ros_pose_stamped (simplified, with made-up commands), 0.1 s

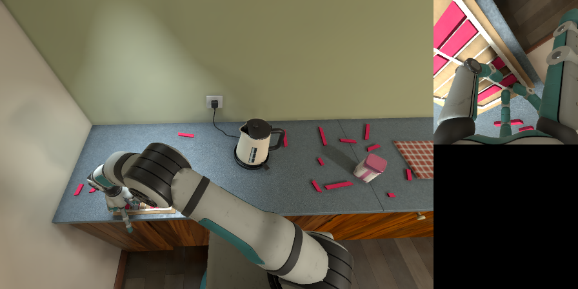R 306 592 31, 0 0 -100, -8 100 0, 27, tips 0 -22 133, 111 -36 131, 12 17 133, -13 17 133, -110 -35 132. Base. Camera 14 197 904, 59 3 -81, 6 -100 0
pose: {position: {x: 0.3062, y: 0.5918, z: 0.0309}, orientation: {x: -0.042, y: 0.999, z: -0.001, w: 0.000}}
gripper: {position: 0.0268}
thumb: {thumb_x: 0.0000, thumb_y: -0.0215, thumb_z: 0.1331}
index: {index_x: 0.1107, index_y: -0.0357, index_z: 0.1313}
middle: {middle_x: 0.0125, middle_y: 0.0173, middle_z: 0.1328}
ring: {ring_x: -0.0126, ring_y: 0.0173, ring_z: 0.1325}
little: {little_x: -0.1099, little_y: -0.0354, little_z: 0.1319}
base: {forward: 0.0000, left: 0.0000, turn_left: 0.000}

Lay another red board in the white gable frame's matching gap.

pose: {position: {x: 0.3115, y: 0.5459, z: 0.0509}, orientation: {x: 0.006, y: 1.000, z: -0.001, w: 0.000}}
gripper: {position: 0.0270}
thumb: {thumb_x: 0.0000, thumb_y: -0.0211, thumb_z: 0.1331}
index: {index_x: 0.1137, index_y: -0.0368, index_z: 0.1282}
middle: {middle_x: 0.0126, middle_y: 0.0173, middle_z: 0.1327}
ring: {ring_x: -0.0127, ring_y: 0.0173, ring_z: 0.1324}
little: {little_x: -0.1133, little_y: -0.0364, little_z: 0.1285}
base: {forward: -0.0001, left: 0.0002, turn_left: 0.000}
